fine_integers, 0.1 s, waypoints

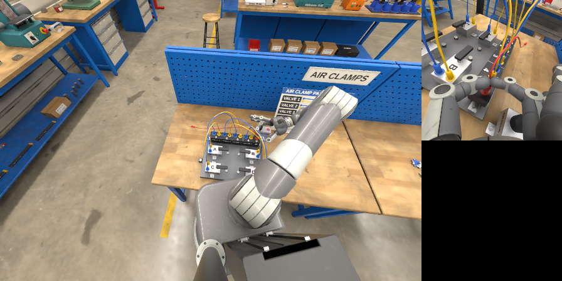R 458 -243 116, 2 89 -45, 98 7 18, 0, tips 0 -15 159, 30 118 163, 0 6 161, -30 118 162. Base. Camera 5 144 890, 51 -10 -85, -19 -98 0
45828,-24276,11599,-14264,-17133,-10775,0,0,-1454,15903,3034,11777,16276,0,608,16091,-3034,11811,16227,0,0,0

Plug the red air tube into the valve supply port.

45828,-24276,11399,-13860,-16328,-10951,19,0,-793,15595,3034,11715,16320,0,-276,15671,-3034,11779,16262,-8,-3,-4
